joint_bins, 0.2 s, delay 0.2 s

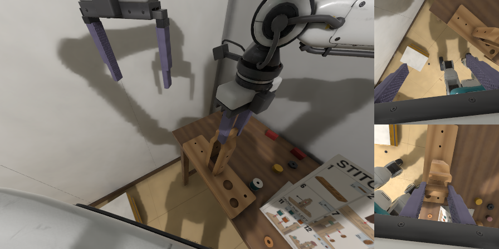R joints 114 21 -96 103 -69 87 -146, 397 -37 275, 3 1 -100, 72 -69 1, 46. L joints 148 38 -122 96 -47 95 -132, 407 209 406, 0 0 -100, 0 -100 0, 128. Torso joints 390. Base. Head 15 47. Camera 147 21 559, 66 18 -73, 26 -97 0

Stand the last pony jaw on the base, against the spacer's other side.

126 127 127 126 127 128 126 72 128 128 128 128 128 128 128 255 128 128 128 128 128 128
